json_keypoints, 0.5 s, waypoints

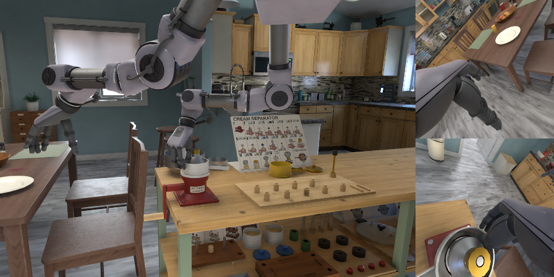R 335 -297 946, -8 -14 -99, 37 91 -16, 11, tips 15 35 124, 22 61 126, 5 61 125, -11 40 63, -27 38 57. L 641 -27 1046, 0 0 -100, -100 0 0, 96, tips 15 12 123, 26 -105 124, 5 -106 125, -16 -106 122, -40 -102 103. Base. Camera 24 682 1241, 22 -96 -19, -97 -23 0
{"right": {"points": [343.8, -280.2, 1064.5, 328.8, -311.8, 948.6, 340.5, -283.2, 943.5], "thumb": [15.2, 34.9, 123.6], "index": [21.7, 61.0, 125.6], "middle": [5.0, 61.4, 125.2], "ring": [-11.4, 39.9, 63.0], "little": [-27.1, 37.8, 57.1]}, "left": {"points": [641.4, -26.7, 1166.2, 583.4, -26.7, 1046.2, 699.4, -26.6, 1046.2], "thumb": [15.0, 12.0, 123.1], "index": [25.9, -105.4, 124.4], "middle": [5.0, -106.2, 125.3], "ring": [-16.1, -106.3, 121.7], "little": [-39.7, -102.0, 103.2]}, "base": [0.0, 0.0, 0.000]}

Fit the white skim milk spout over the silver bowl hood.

{"right": {"points": [344.2, -278.5, 1068.7, 327.8, -313.5, 953.5, 342.0, -278.4, 947.2], "thumb": [14.5, 26.9, 124.5], "index": [21.4, 60.4, 125.7], "middle": [5.0, 61.2, 125.2], "ring": [-11.4, 39.9, 66.0], "little": [-27.1, 37.8, 59.8]}, "left": {"points": [641.2, -27.1, 1166.0, 583.2, -27.1, 1046.0, 699.2, -27.1, 1046.0]}, "base": [0.0, -0.1, 0.000]}
